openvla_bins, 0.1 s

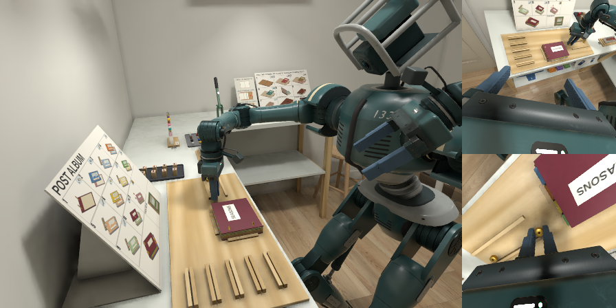R -50 128 892, 5 93 36, -15 36 -92, 16. L 248 6 516, -69 56 46, 27 -40 88, 110. Base. Camera 1269, -4 -93 -36

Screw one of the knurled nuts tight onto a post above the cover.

133 125 117 127 110 121 1 128 128 128 128 128 128 255 128 128 128
